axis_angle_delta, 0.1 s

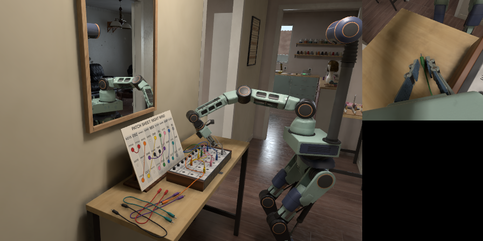R 523 -112 824, -57 -28 -77, -44 90 0, 24. Base. Camera 622 1502 1450, 8 -96 -28, -99 -9 3

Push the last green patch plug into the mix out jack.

position: 0.0 0.1 -0.3; rotation: 0.00 0.00 1.00 0.5
base: 0.0 0.0 0.0
